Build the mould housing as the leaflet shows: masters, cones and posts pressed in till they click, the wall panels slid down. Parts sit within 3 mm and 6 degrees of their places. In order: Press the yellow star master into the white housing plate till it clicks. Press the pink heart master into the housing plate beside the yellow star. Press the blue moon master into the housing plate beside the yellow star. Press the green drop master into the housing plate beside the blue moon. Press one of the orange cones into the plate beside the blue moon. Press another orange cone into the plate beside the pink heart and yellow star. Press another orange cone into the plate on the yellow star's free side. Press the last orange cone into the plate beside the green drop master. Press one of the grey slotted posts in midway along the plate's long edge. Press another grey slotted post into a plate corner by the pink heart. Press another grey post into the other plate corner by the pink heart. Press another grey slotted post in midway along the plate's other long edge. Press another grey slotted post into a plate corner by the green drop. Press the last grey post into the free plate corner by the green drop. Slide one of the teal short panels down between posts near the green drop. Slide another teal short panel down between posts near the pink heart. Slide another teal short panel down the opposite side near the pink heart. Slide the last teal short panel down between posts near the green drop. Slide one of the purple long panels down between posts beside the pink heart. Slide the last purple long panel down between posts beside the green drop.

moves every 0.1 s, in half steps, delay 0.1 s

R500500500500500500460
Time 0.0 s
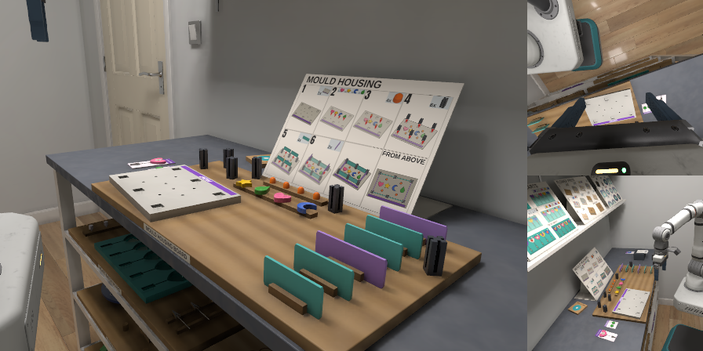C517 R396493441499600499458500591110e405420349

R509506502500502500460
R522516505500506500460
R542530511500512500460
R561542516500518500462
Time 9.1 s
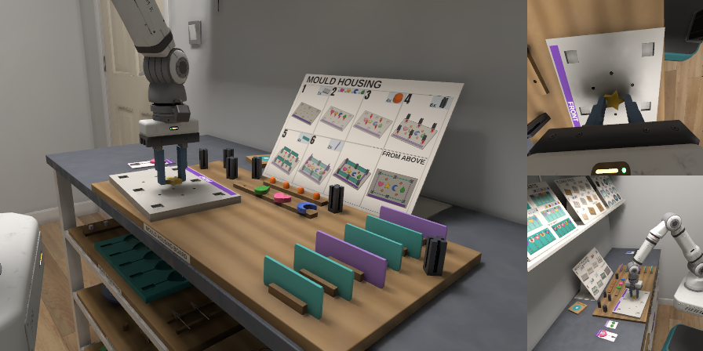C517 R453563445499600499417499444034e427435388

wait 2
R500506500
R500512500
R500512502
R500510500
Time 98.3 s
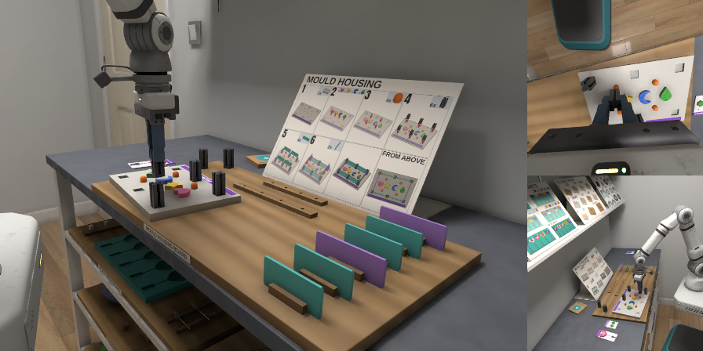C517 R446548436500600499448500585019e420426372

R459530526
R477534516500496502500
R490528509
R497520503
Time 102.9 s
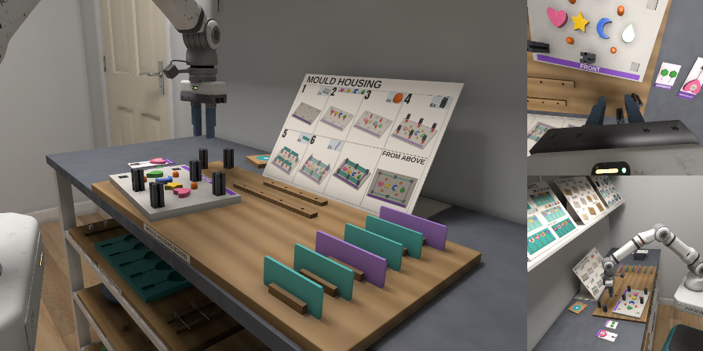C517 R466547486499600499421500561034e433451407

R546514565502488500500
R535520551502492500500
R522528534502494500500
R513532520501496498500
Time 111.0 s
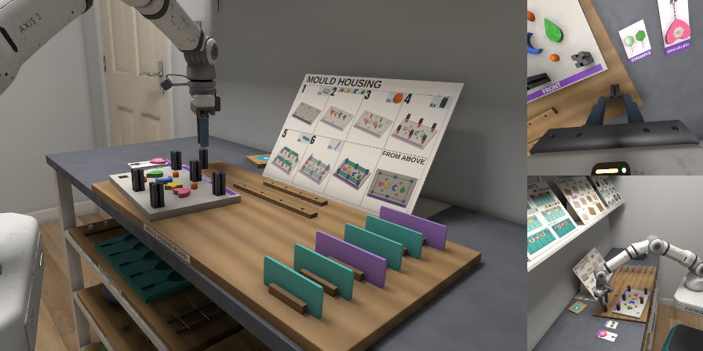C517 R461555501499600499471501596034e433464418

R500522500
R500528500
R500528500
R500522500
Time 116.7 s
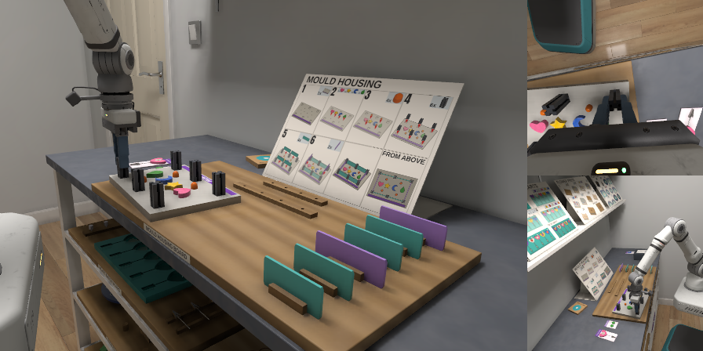C517 R420560465499600499444500583019e412438396

hold
R500494500
R500480500
R500458500
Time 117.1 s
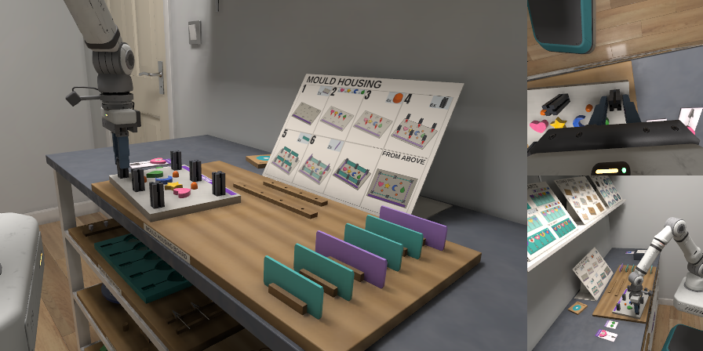C517 R420560465499600499444500583027e412438396

R501432498
R518426488500504500500
R553446463500514500500
R585474441500522500493
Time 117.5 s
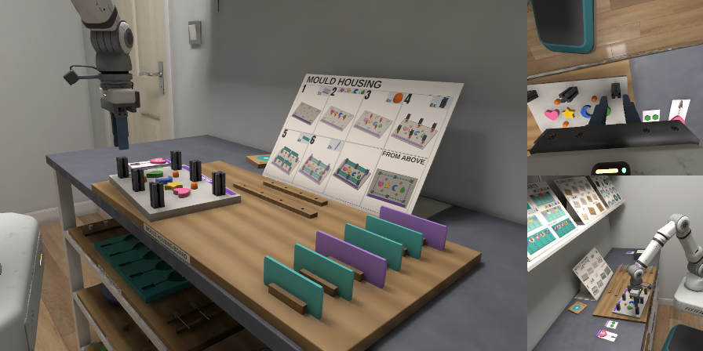C517 R421548464499600499444500583027e412433389

R598490429498526500500
R598496429498528499500
R598500429500532498500
R600502429500534498500
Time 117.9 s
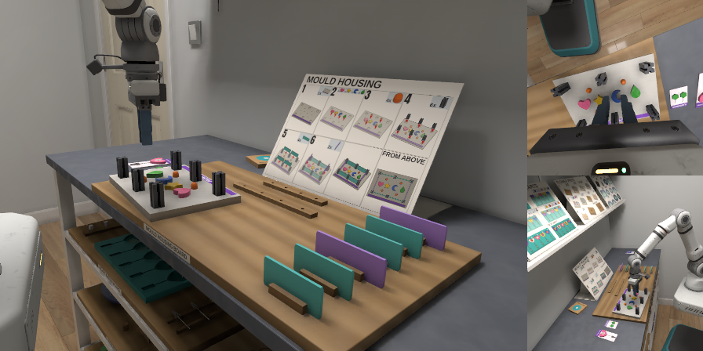C517 R441544450499600499461501592020e419429379

R600502429500534498500
R600500429500536498500
R600500429500538498500
R600500429500540500500
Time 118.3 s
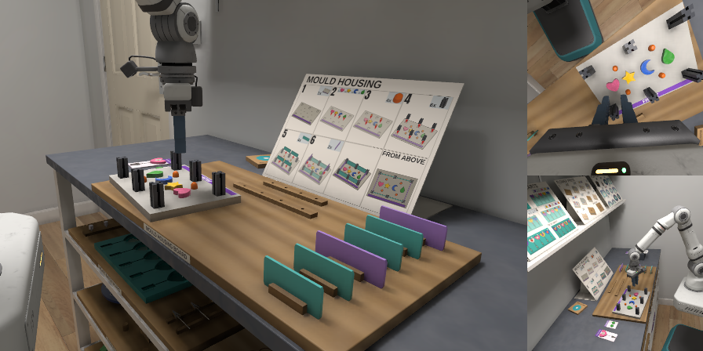C517 R463544435499600500485500599020e425427372

R601500431500540498500
R601500431498540499500
R601500431498540499500
R601502431500540498500
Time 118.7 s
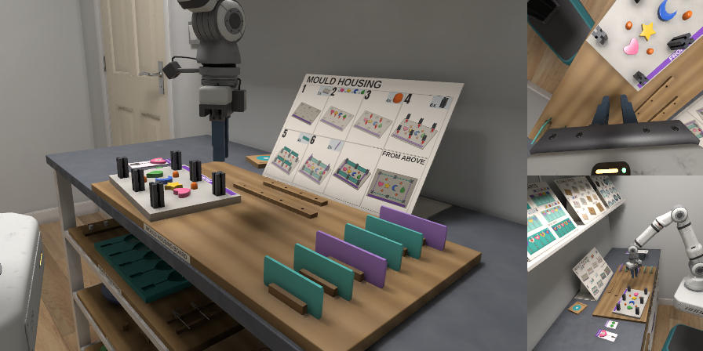C517 R484544420499600500515500599020e433427367

R601500431500538498500
R600500429498538499500
R603500430498538499500
R603500430500536498500
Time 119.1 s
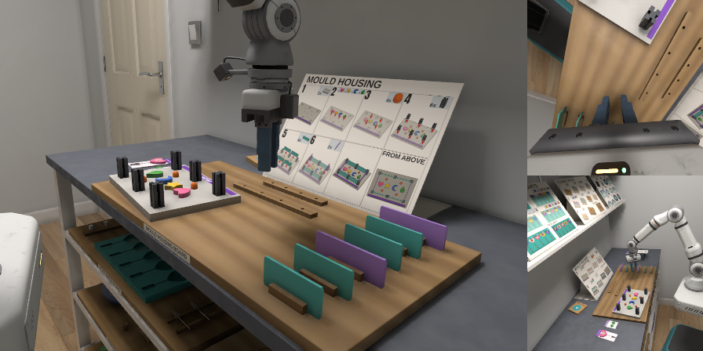C517 R506544405499600499542501591020e442430363

R601500431500534498500
R597504432500530498500
R590510437498526499500
R576520447498522500500
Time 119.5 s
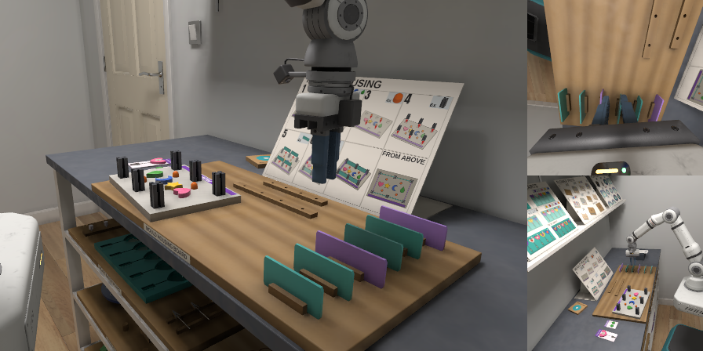C517 R527544390499600500564501577020e454434359

R559534461500518500500
R543542473500514498500
R523544484500510498500
R509538494500506498500
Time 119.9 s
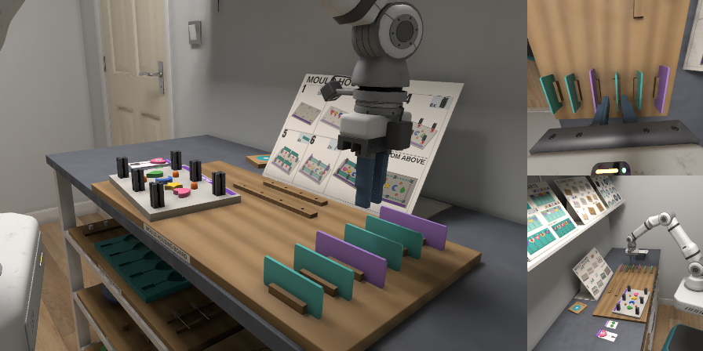C517 R540551381499600499574501567020e465441358

R501528498
R500516500
R500508500
hold
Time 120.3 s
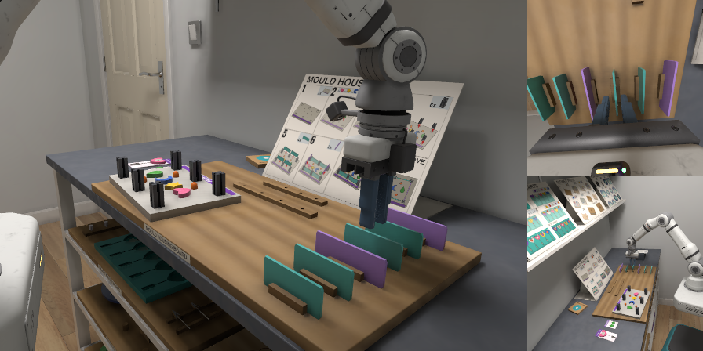C517 R541557380500600499576501565020e468444358

hold
R500510498500500500496
R501522498
R501530498
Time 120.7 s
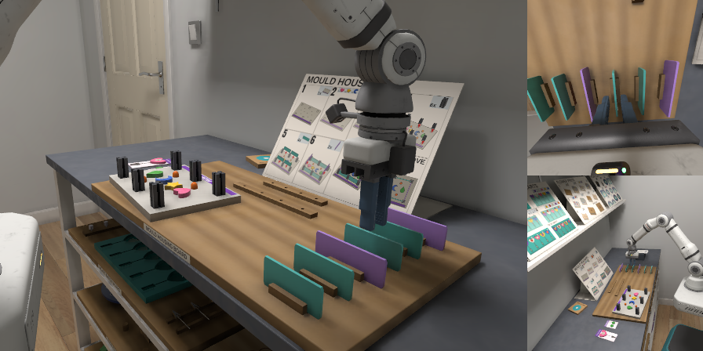C517 R541558380500600499576501565020e469444358

R502530500
R500524500
R500518500
R500510500
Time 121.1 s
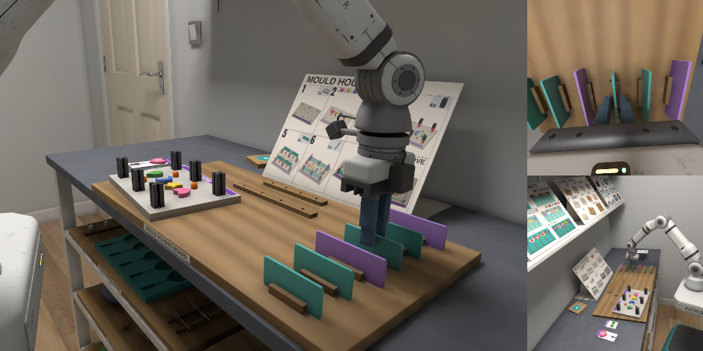C517 R542565379499600499576501565016e472447359

R500504500500500500484
hold
hold
hold
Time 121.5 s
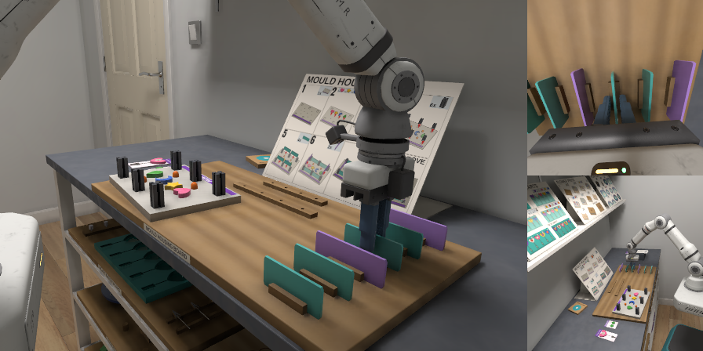C517 R542566379500600499576501565015e472447359

hold
hold
R498496500
R498482500
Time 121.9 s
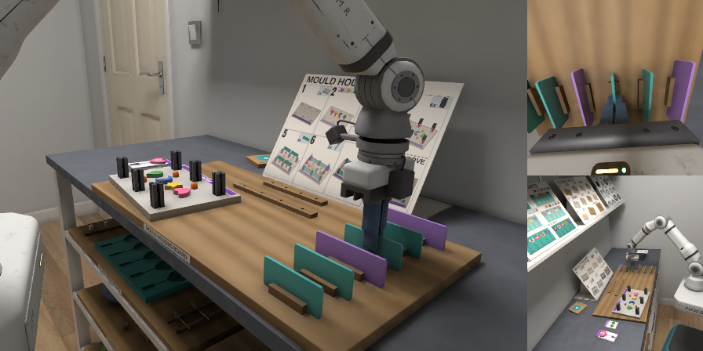C517 R542566379500600499576501565003e472447359

R498462500
R495438505500502500500
R485422514
R464424537
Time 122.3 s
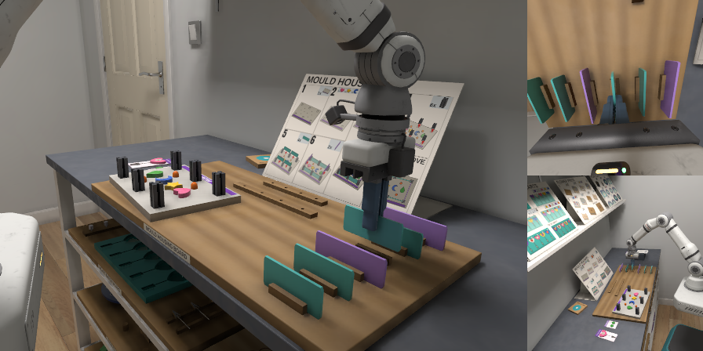C517 R541556380500600499576501565003e469444358

R441436561500502500500
R426462579
R419484585500502502500
R418498587500504502500
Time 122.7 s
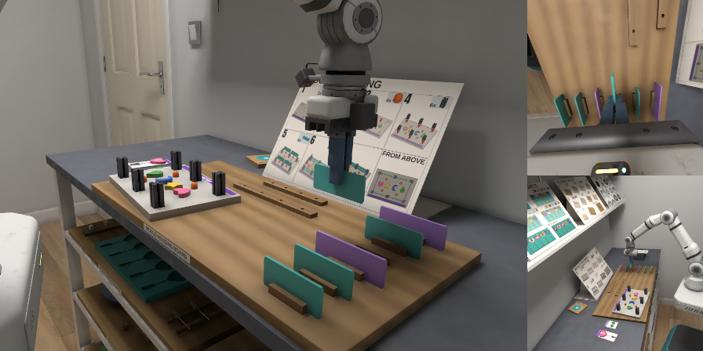C517 R528545394500600499577501564003e457436361

R417500590
R417500590502504500500
R416500588
R416500588500504502500
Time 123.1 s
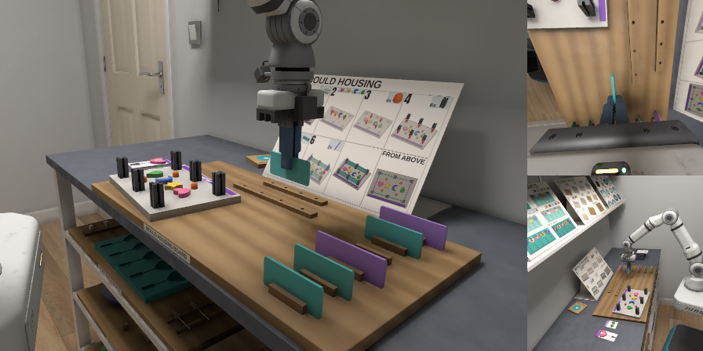C517 R510545413500600499579501562003e448433368

R418500589500504502500
R418500589
R416500588502502500500
R416500588502504500500
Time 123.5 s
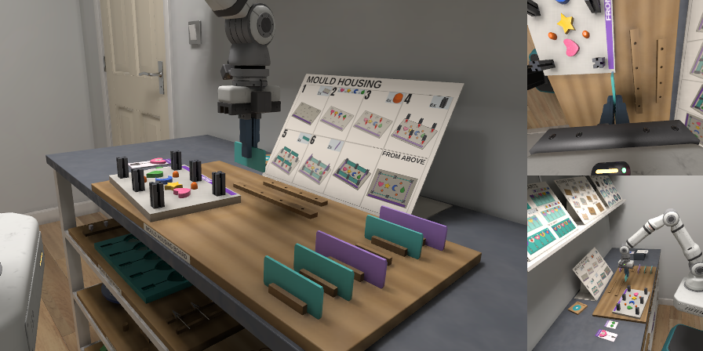C517 R492545432500600498580501560003e440433375

R418500589
R418500589500504502500
R420500587
R425500582502502501500
